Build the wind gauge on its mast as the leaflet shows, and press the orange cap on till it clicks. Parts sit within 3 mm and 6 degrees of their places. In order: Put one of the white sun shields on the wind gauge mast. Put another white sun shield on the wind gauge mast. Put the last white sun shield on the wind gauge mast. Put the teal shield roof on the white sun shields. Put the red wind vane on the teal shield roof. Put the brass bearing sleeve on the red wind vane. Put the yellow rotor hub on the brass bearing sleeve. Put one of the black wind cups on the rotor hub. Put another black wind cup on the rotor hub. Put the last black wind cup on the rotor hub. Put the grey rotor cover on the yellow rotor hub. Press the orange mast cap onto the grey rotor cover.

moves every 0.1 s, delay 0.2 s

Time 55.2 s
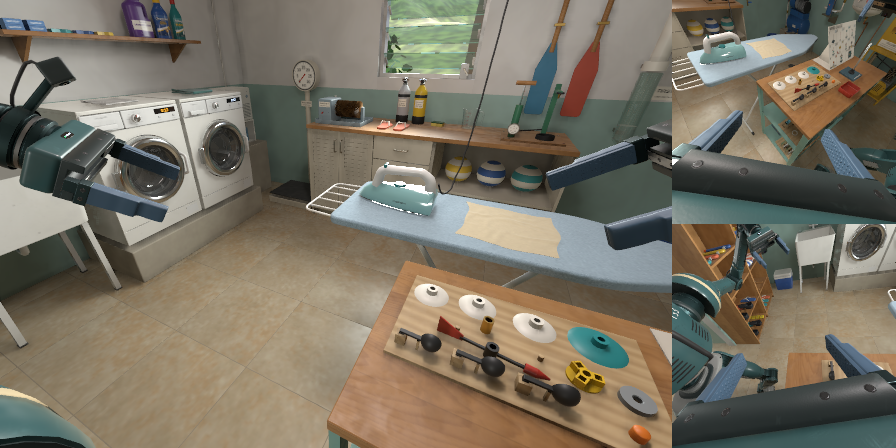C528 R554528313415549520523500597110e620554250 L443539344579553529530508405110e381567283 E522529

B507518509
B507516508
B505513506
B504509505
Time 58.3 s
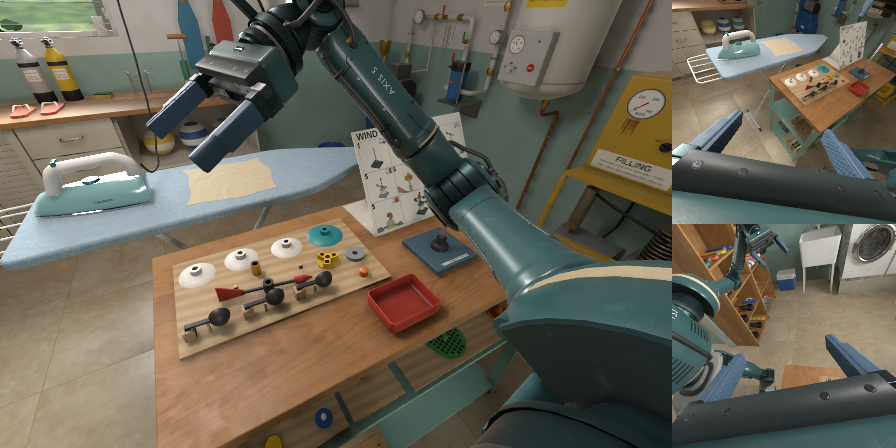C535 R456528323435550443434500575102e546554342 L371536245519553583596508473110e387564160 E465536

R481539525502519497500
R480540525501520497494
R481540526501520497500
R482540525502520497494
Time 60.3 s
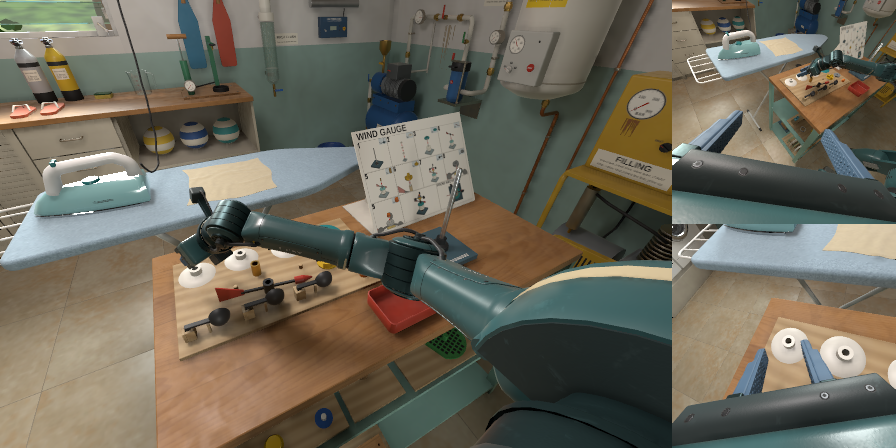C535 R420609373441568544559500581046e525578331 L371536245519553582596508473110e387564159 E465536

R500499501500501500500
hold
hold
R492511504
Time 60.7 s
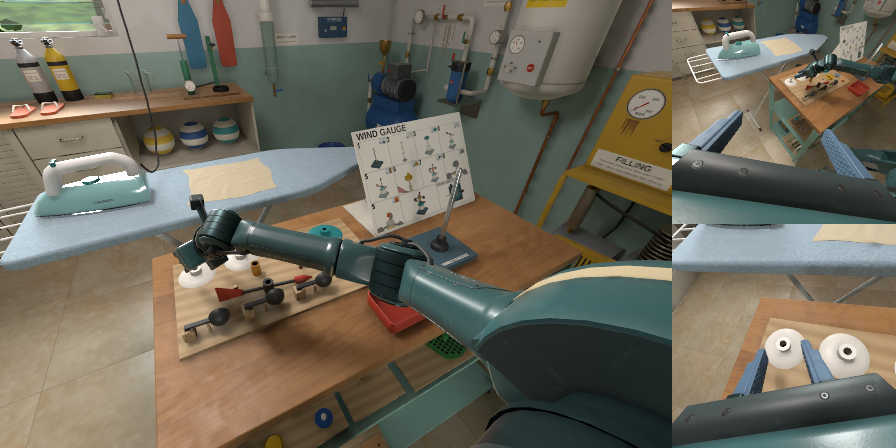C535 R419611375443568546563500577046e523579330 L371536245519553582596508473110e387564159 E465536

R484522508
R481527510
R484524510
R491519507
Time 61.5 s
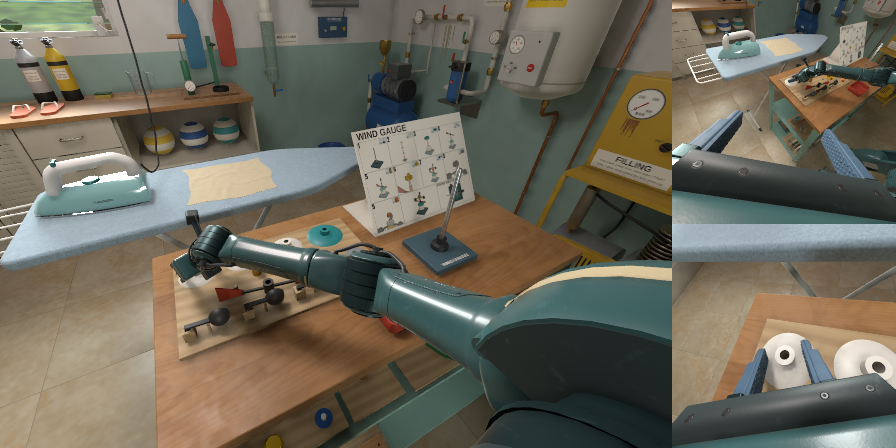C535 R411624379443568546563500577046e512579325 L371536245519553582596508473110e387564159 E465536

R500500500500500500460
R500500500500500500460
R500500500500500500460
R500500500500500500463
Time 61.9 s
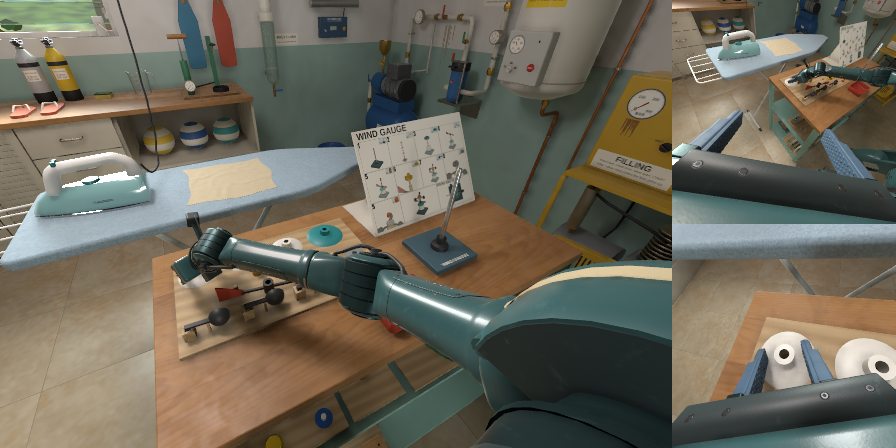C535 R411624379443568546563500577041e512579325 L371536245519553582596508473110e387564159 E465536

hold
hold
hold
hold
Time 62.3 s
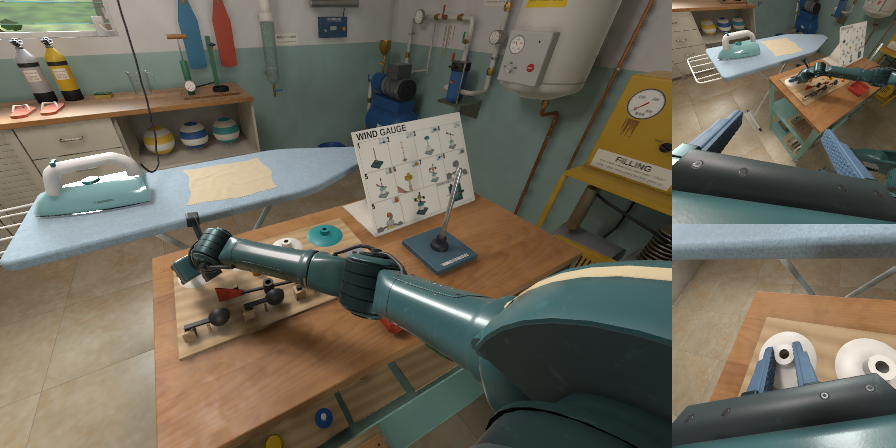C535 R411624379443568546563500577024e512579325 L371536245519553582596508473110e387564159 E465536

R504486501
R510472502500501500500
R526466506500505500500
R541469509500509500500
R550473511500511500500
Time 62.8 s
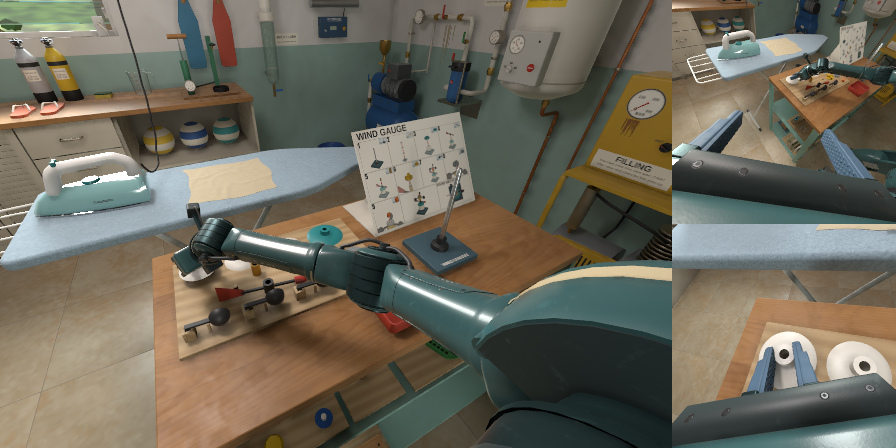C535 R416615380445568548565500576024e518578329 L371536245519553583596508473110e387564159 E465536

R552475511500511500500
R553476510500511500500
R553475510500511500500
R553475511500511500500
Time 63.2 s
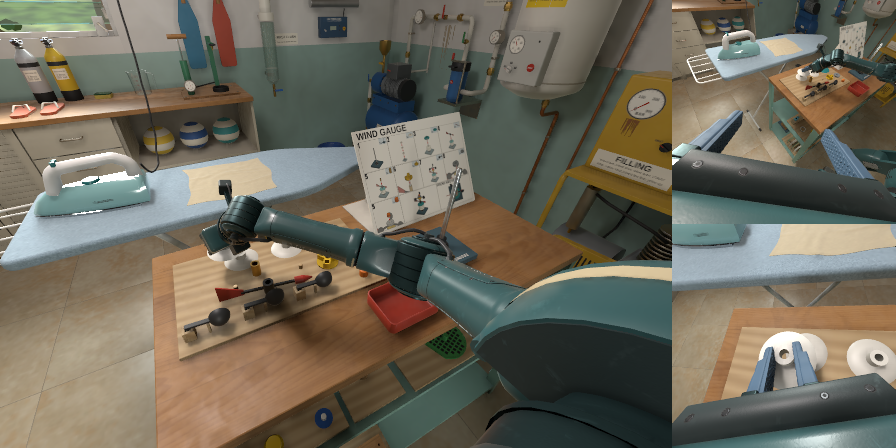C535 R438605385452568556576500565024e536578333 L371536245519553583596508473110e387564159 E465536

R553476511500511500500
R553476511500511499500
R554476510499511499500
R554476510499512500500
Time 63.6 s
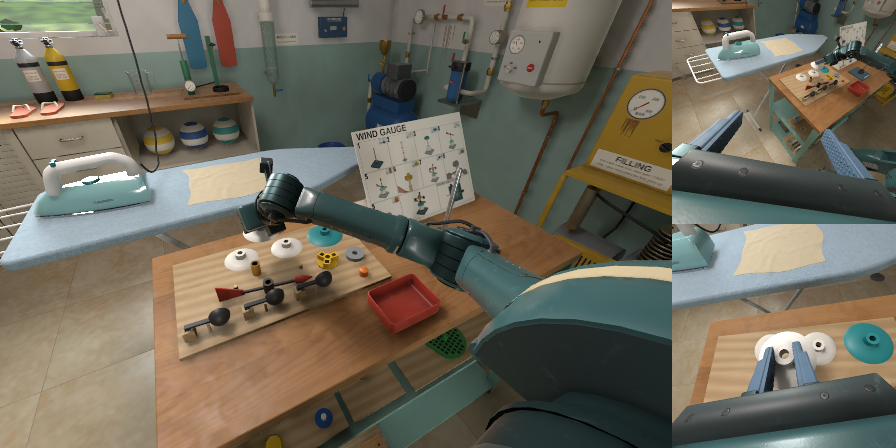C535 R462593389463568563586500551024e552574335 L370536245519553583596508473110e387564159 E465536

R553476510500512500500
R553475510500511500500
R553475510500511500500
R554475510500511500500
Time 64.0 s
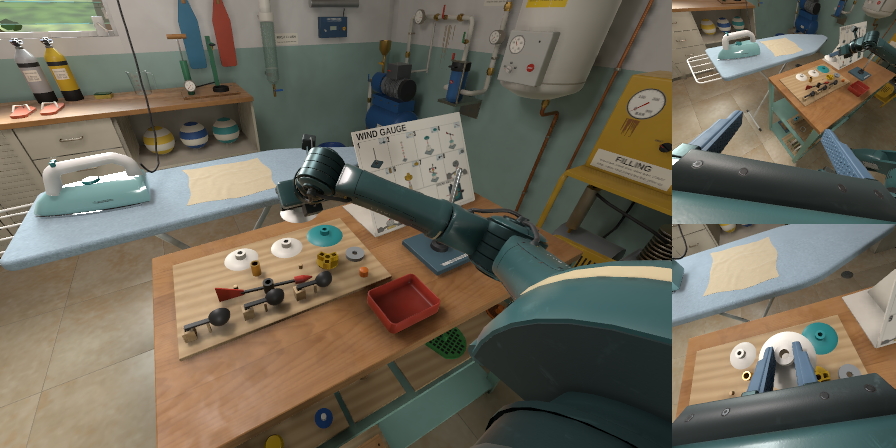C535 R485583394473568568593500536024e566569334 L371536245519553583596508473110e387564159 E465536

R553476510500511499500
R553476510500511499500
R553476509500511500500
R553475509500511500500
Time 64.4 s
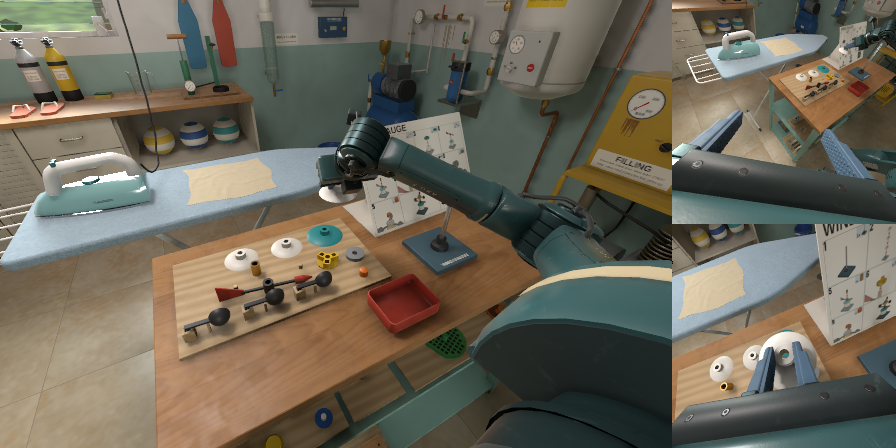C535 R507573398485568572598500521024e579561331 L371536245519553583596508473110e387564159 E465536

R553475509500511500500
R553475509500511500500
R551476509500511500500
R545479508500509500500
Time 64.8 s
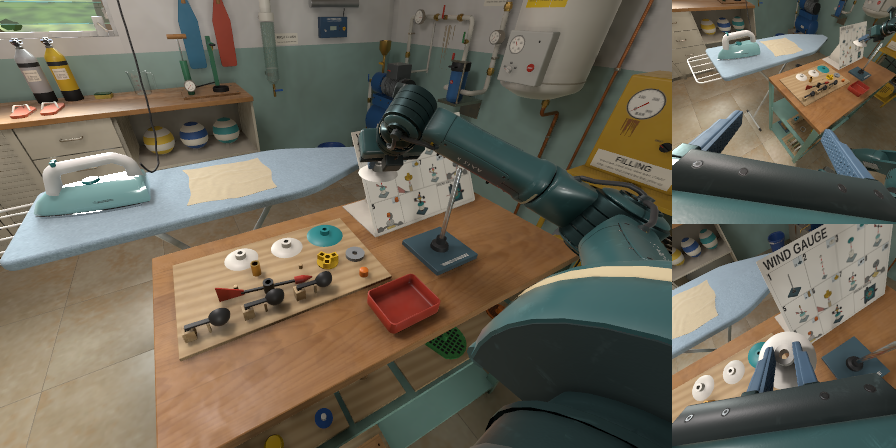C535 R529562402496568573600500505024e590553326 L371536245519553583596508473110e387564159 E465536

R536483506500507500500
R521490503500505500500
hold
hold
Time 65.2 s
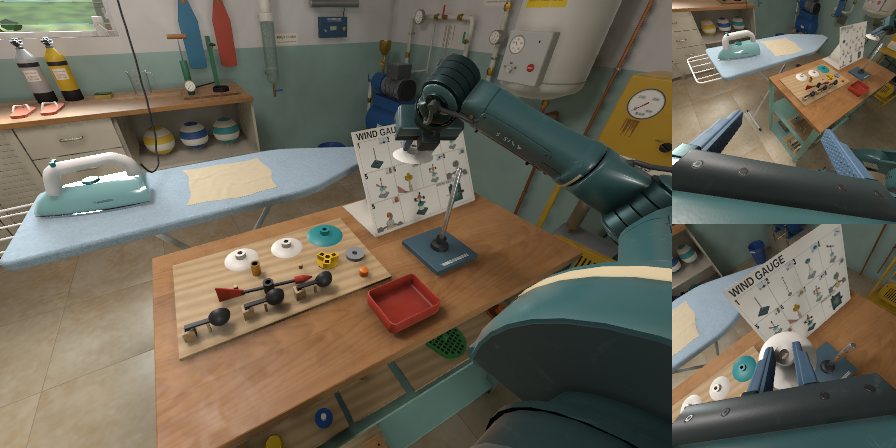C535 R542557404502568573600501496024e596548322 L370536245519553583596508473110e387564160 E465536

hold
R513502500
R528505501500499500500
R541507502
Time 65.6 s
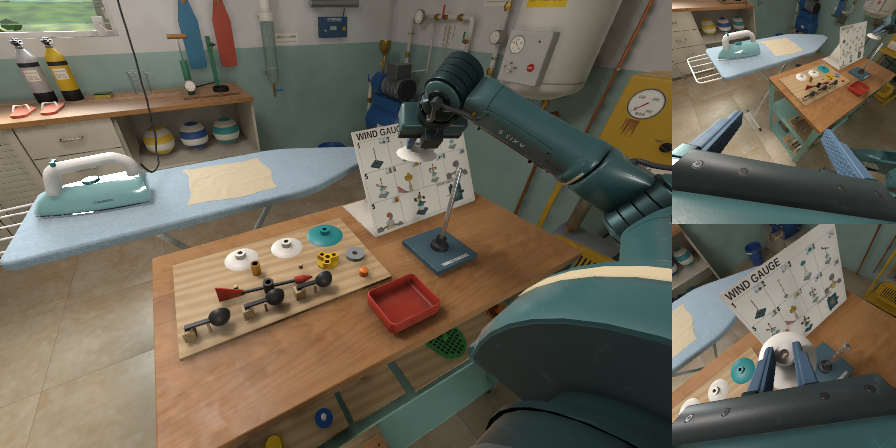C535 R545557404503568573600500496024e597547321 L371536245519553582596508473110e387564159 E465536

R547509501500499501500
R545509501e522462465
R538509501
R523510501
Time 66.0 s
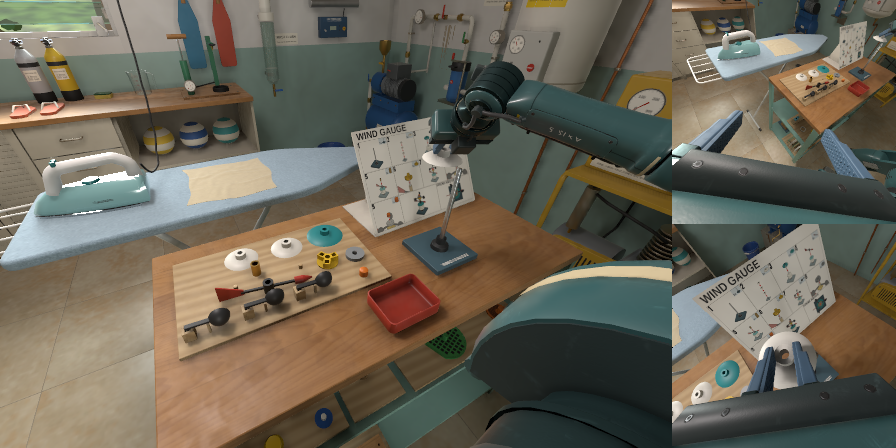C535 R561561405501568573600501497024e608532307 L371536245519553583596508473110e387564160 E465536

R511512500500500500500
R503513500
R501512500
R500508500
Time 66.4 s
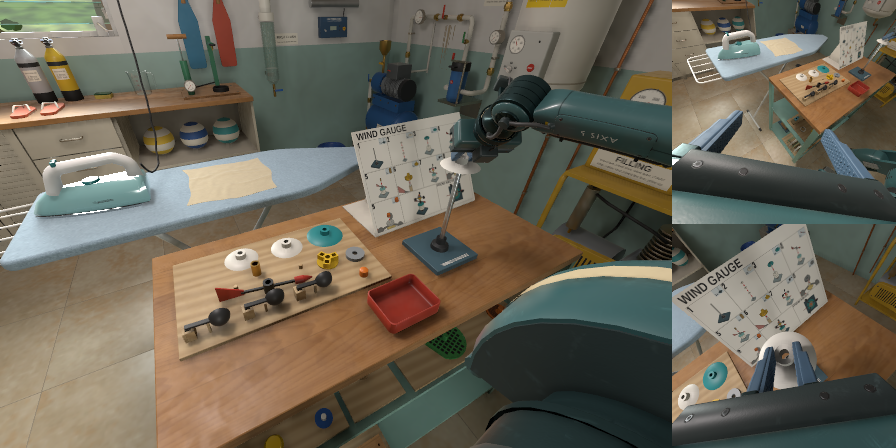C535 R568566405501568573600502497024e610528302 L371536245519553583596508473110e387564159 E465536

hold
hold
hold
R500512500
R500526500
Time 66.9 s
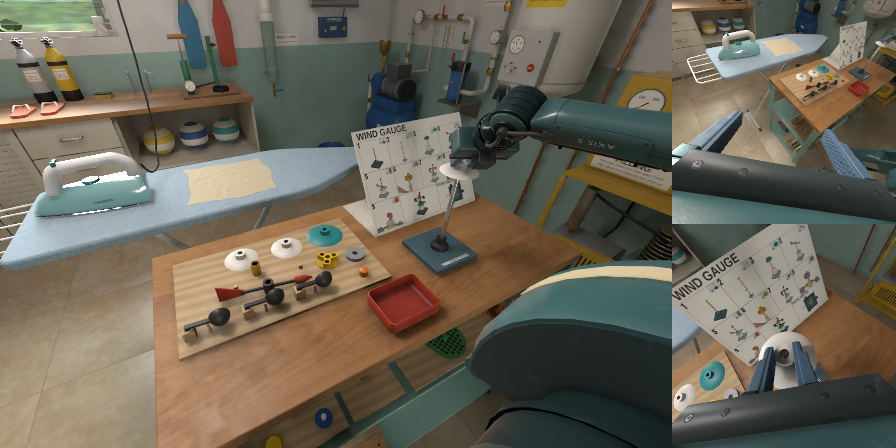C535 R568568405501568573600502497024e610528302 L371536245519553583596508473110e387564159 E465536

R500537500
R500540500
R500542500
R500543500
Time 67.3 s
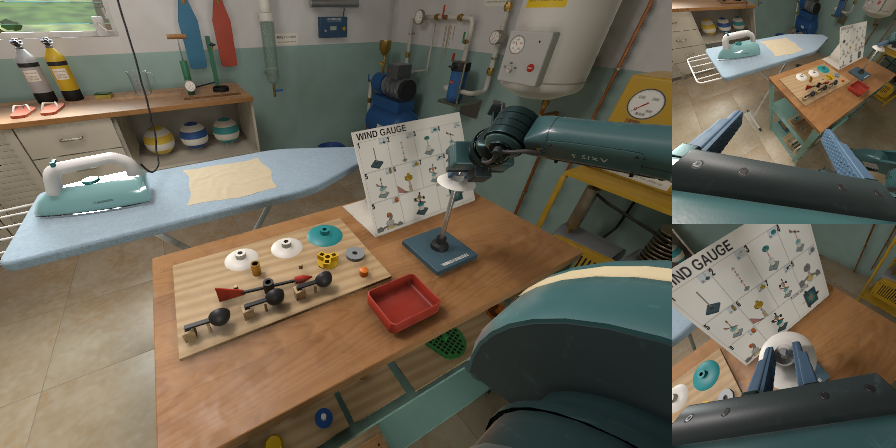C535 R568579405501568573600502497024e609529304 L371536245519553582596508473110e387564159 E465536

R500542500
R500542500
R500542501501500500500
R500540501
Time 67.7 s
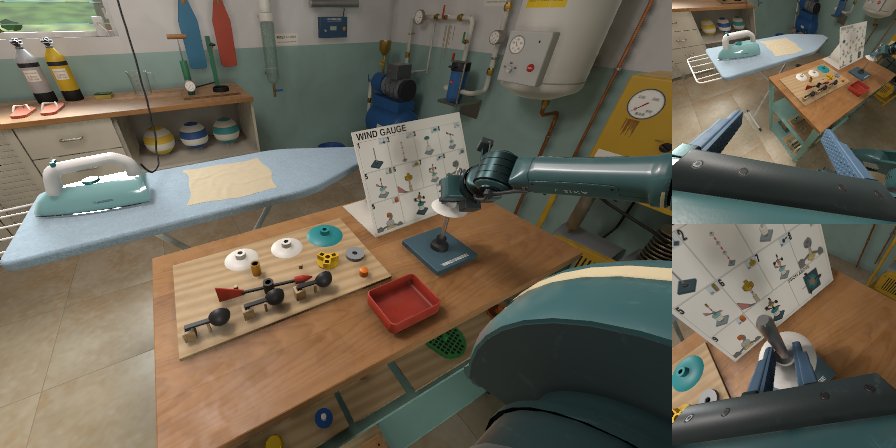C535 R568599405501568573600502497024e608533307 L371536245519553583596508473110e387564159 E465536

R500532501
R500524501
R500516501
R500510501
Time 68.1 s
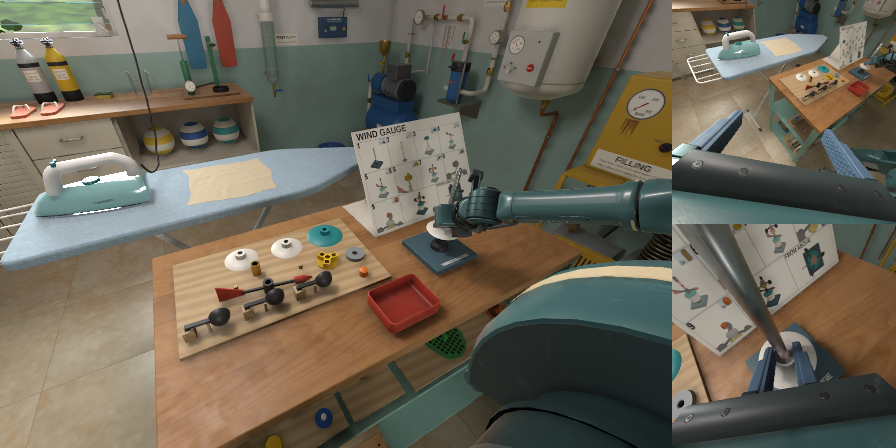C535 R568612405501568573600502497024e606539311 L371536245519553583596508473110e387564160 E465536

hold
R500501501
R500500501
hold
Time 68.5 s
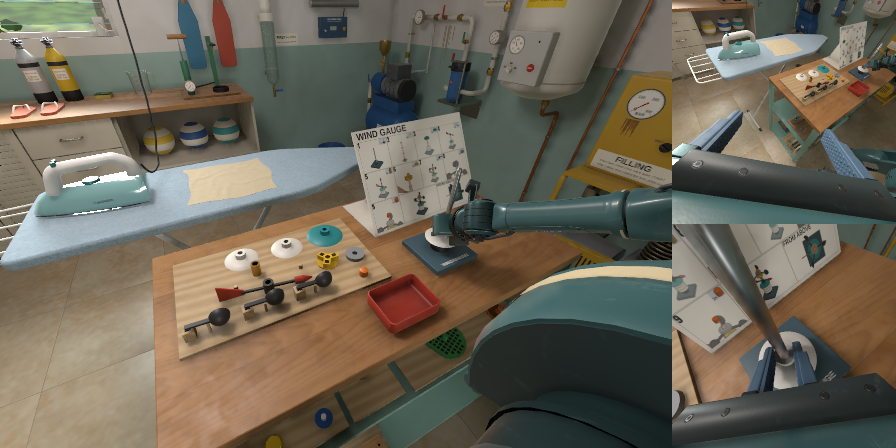C535 R568616405501568573600502497024e606540311 L371536245519553583596508473110e387564160 E465536

R500500501500500500523
hold
hold
hold
hold
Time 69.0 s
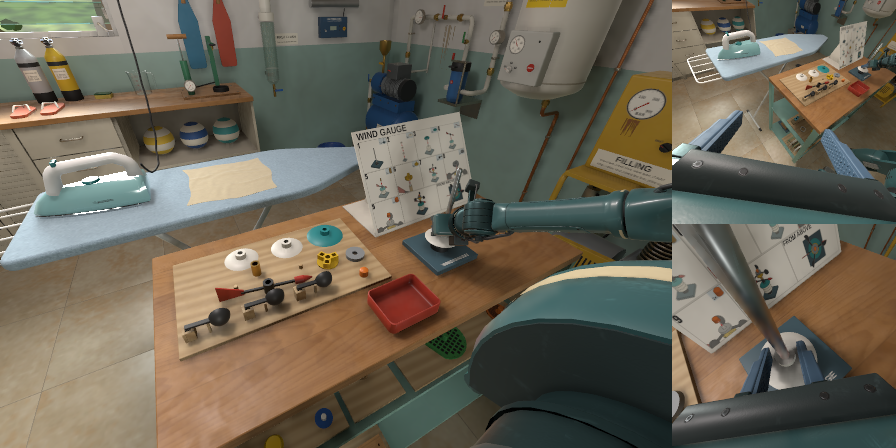C535 R568616405501568573600502497044e605540311 L371536245519553582596508473110e387564159 E465536

hold
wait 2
R499491489
R495483478500499500500
R480482476500496500500
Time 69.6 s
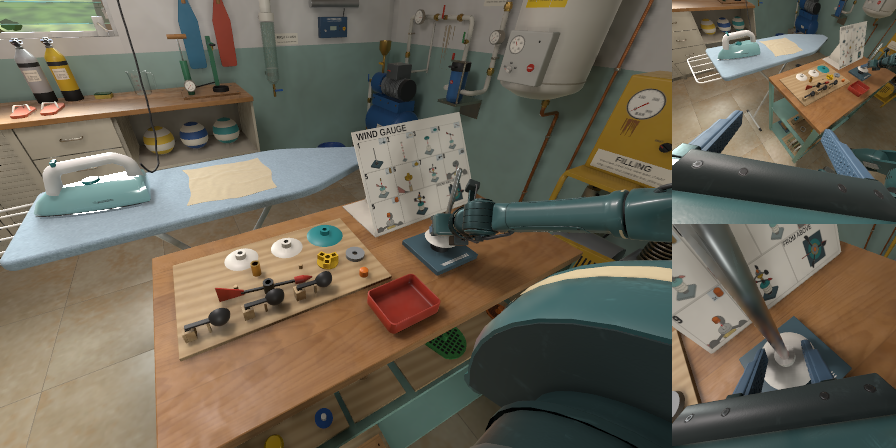C535 R568614403501568573600502497047e606539310 L371536245519553582596508473110e387564159 E465536

R462489482500493500500
R449497493500490500500
R444502501500489500500
R443504505500488500500
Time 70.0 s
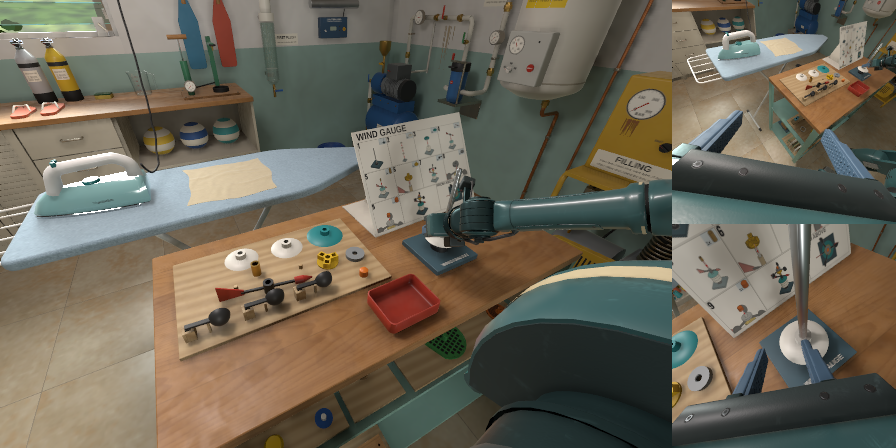C535 R551609396493568573600502508047e607537310 L371536245519553582596508473110e387564159 E465536

R443505505499488499500
R443505504499488499500
R442505504500488500500
R443505504500487500500
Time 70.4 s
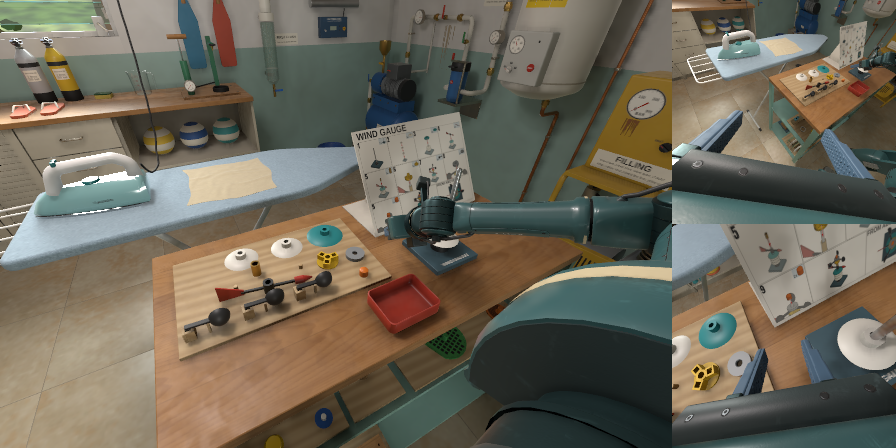C535 R527611398481569570597501525047e599551318 L371536245519553582596508473110e387564159 E465536

R443505504500487500500e471523519
R443504504500488500500
R442504503500488500500
R443505503500488500500
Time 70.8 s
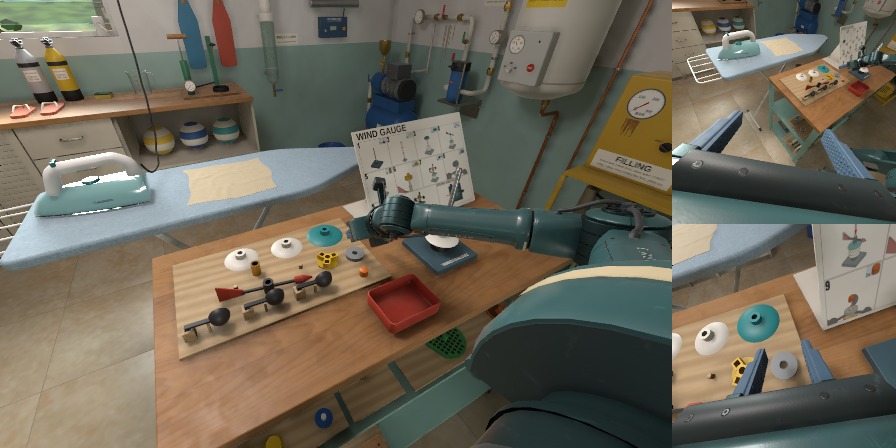C535 R506613399470568567592500540047e587561326 L371536245519553582596508473110e387564159 E465536

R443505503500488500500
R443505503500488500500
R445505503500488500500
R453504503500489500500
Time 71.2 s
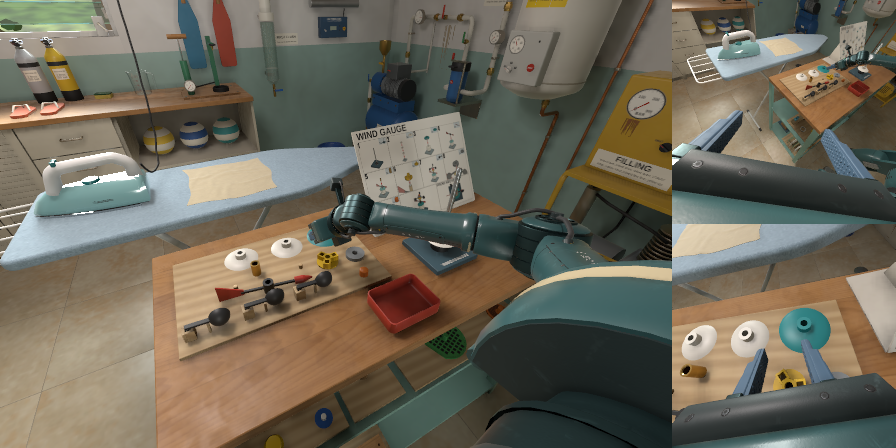C535 R482614401460569561583500556047e571569332 L371536245519553582596508473110e387564159 E465536

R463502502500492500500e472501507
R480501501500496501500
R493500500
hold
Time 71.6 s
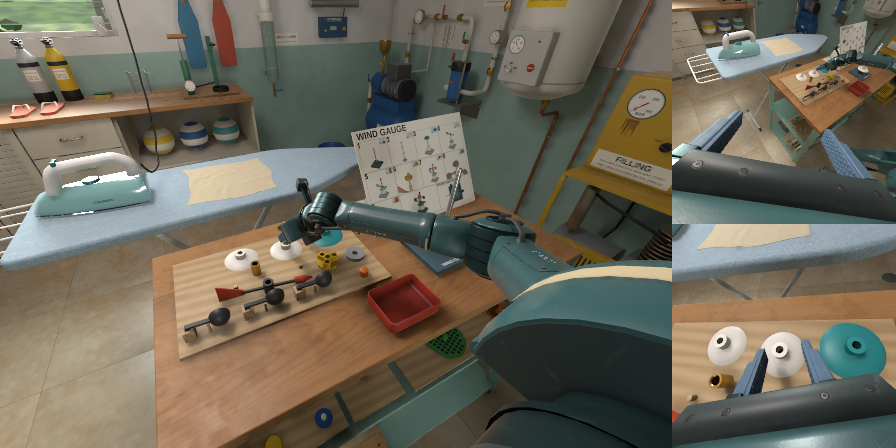C535 R466616402452568555576500565047e559570335 L371536245519553583596508473110e387564159 E465536

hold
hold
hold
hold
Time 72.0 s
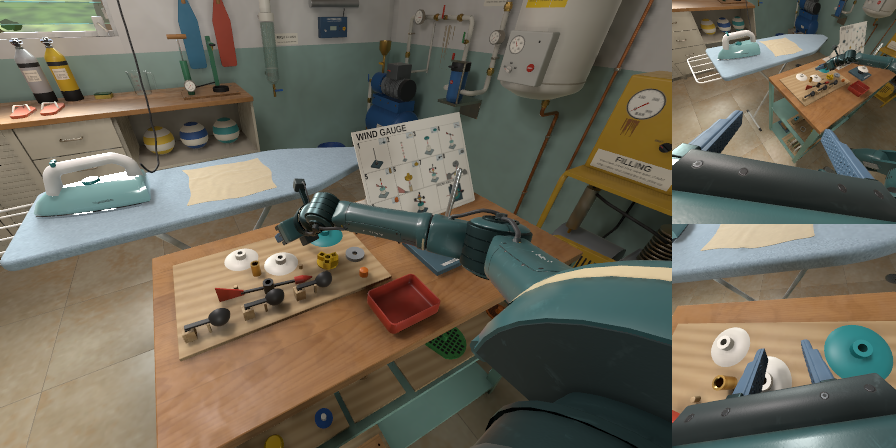C535 R466616402452568555576501565047e559570335 L371536245519553582596508473110e387564159 E465536

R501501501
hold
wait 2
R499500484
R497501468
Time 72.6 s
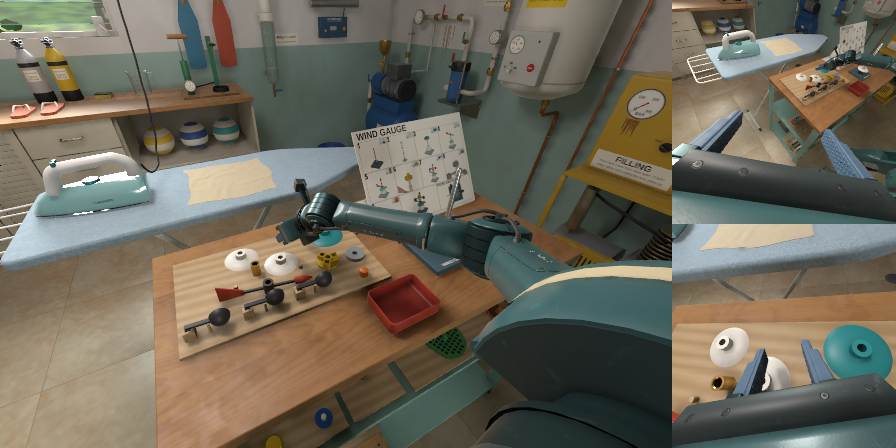C535 R466616402452568555576501565047e559571335 L371536245519553583596508473110e387564159 E465536

R496502462
R497501467501500500500
R498501480
hold
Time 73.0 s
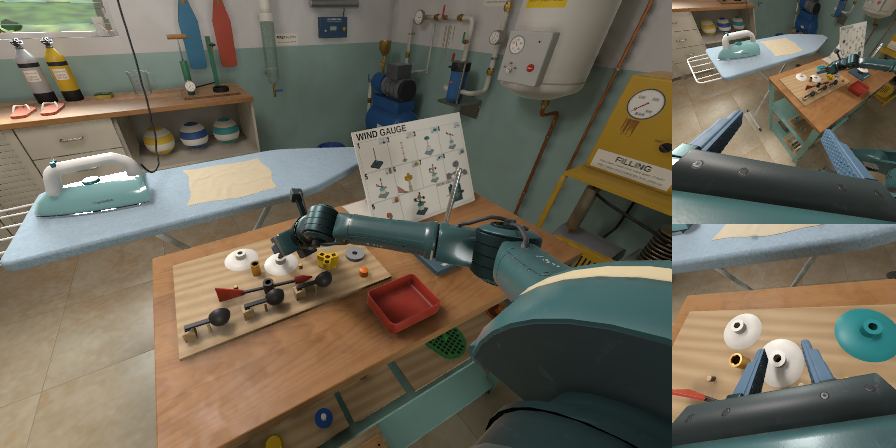C535 R465617387452568556576500565047e563573333 L371536245519553582596508473110e387564159 E465536

hold
hold
hold
hold
R499500500
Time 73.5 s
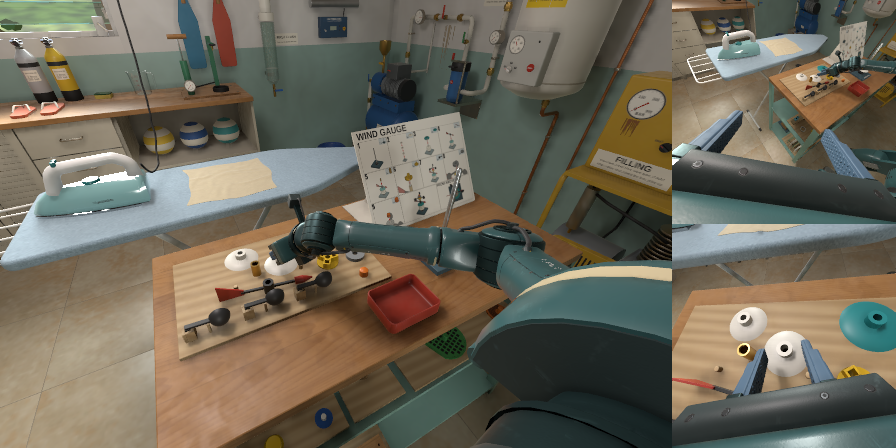C535 R465617386452568556576500565047e563573333 L371536245519553582596508473110e387564159 E465536

hold
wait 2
R495507504
R491514508
R491517508
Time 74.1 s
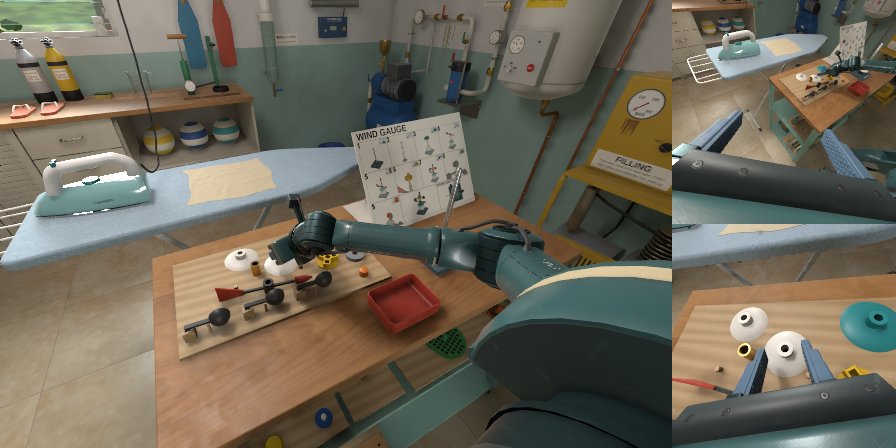C535 R465617387452568556576500565047e562574333 L371536245519553583596508473110e387564159 E465536

R495514506
R498512503
R499510501
R499506501
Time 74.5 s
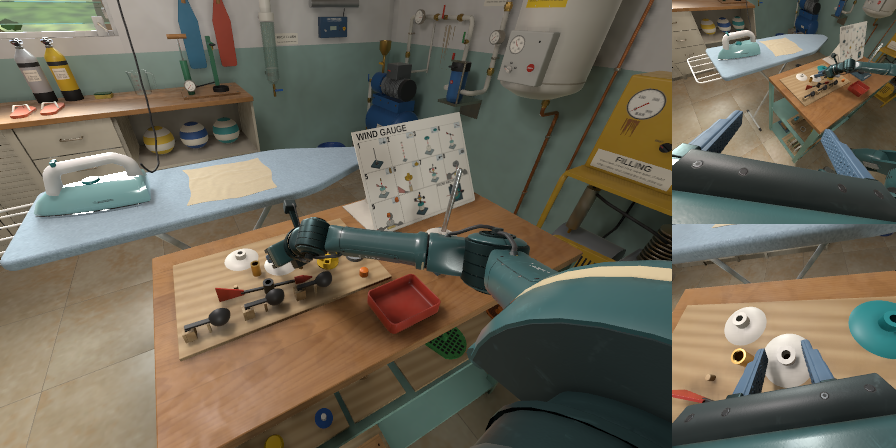C535 R462623390452568556576500565047e558576333 L371536245519553582596508473110e387564159 E465536

R500502501
hold
R500500500500500500460
R500500500500500500460
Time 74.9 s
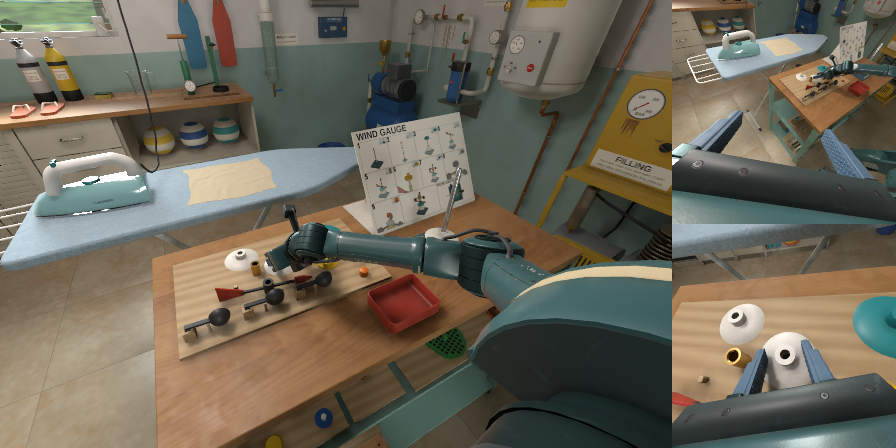C535 R461625390452568556576500565047e558577332 L371536245519553582596508473110e387564159 E465536

R500500500500500500460
R500500500500500500465
hold
hold
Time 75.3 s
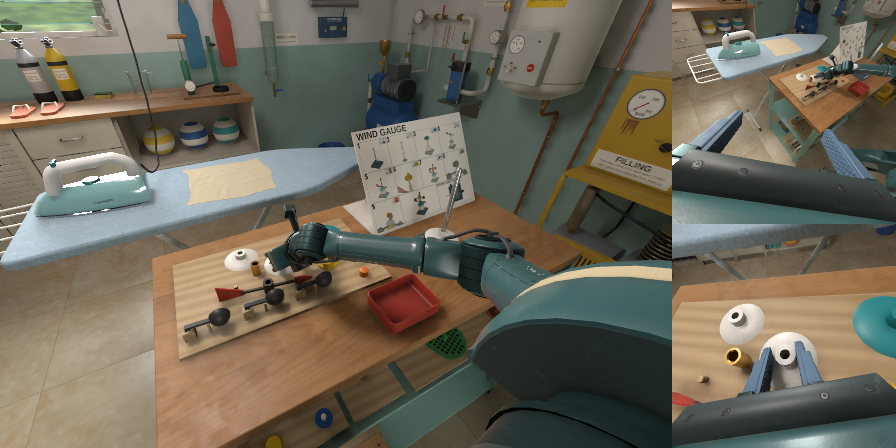C535 R461625390452568556576500565025e558577332 L371536245519553582596508473110e387564159 E465536

hold
hold
R502486500
R506472501500501500500
R518461504500505500500e516481506
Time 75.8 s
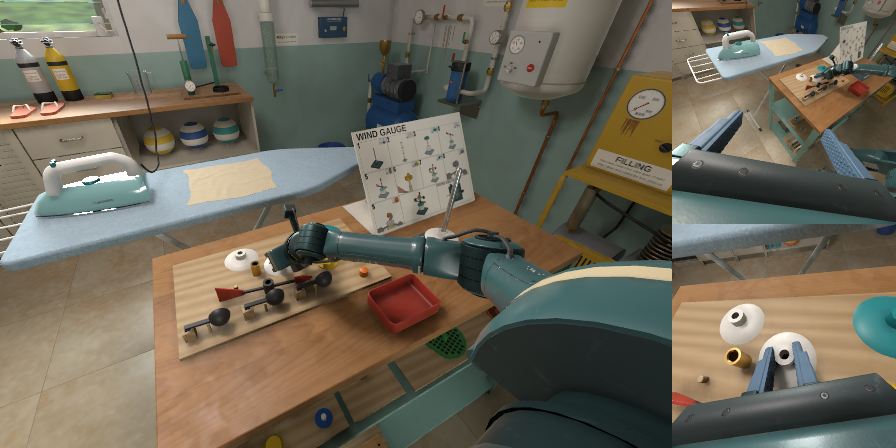C535 R462624390452568556576500565024e558576332 L371536245519553582596508473110e387564159 E465536

R530461506499509500500
R539462507499511500500
R542463508500512500500
R543464508500512500500
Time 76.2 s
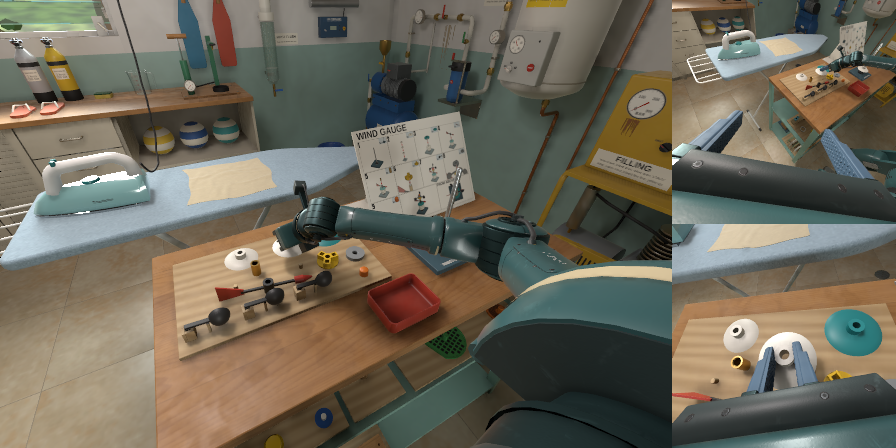C535 R473607392458568560582501557024e567568334 L371536245519553582596508473110e387564159 E465536

R543465508500512500500
R544466508500512500500
R545467508500512500500
R546468508500512500500
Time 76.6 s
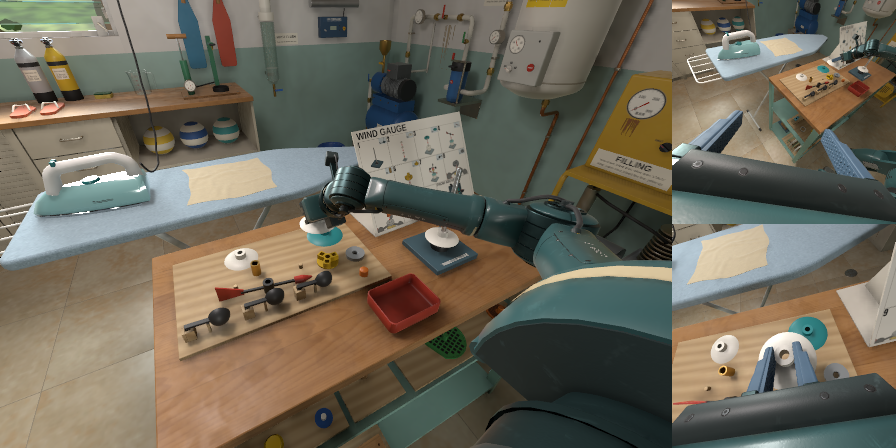C535 R491593395469568566591501542024e578561332 L371536245519553583596508473110e387564159 E465536

R547469509500512500500
R547469509500512500500
R547470508500512500500
R548471507500512500500
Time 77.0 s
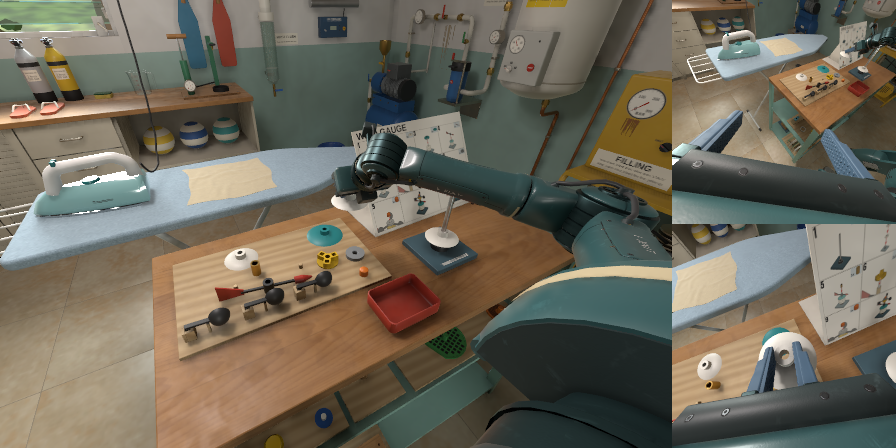C535 R510580399481568571597501525024e588553327 L371536245519553583596508473110e387564159 E465536

R549473508500511501500
R549474508500511501500
R548475508500512500500
R543479507500511500500
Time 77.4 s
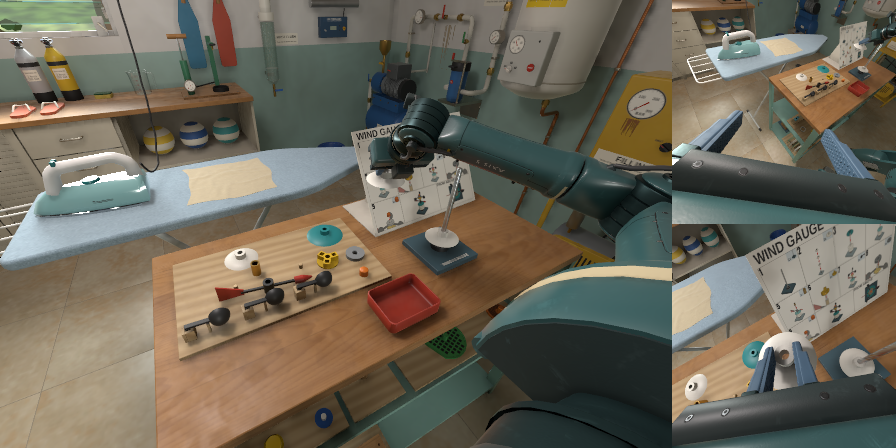C535 R531568402492568573600502509024e597546321 L371536245519553583596508473110e387564159 E465536

R535484506500508500500
R520491503500504500500
R508496501500502499500
hold
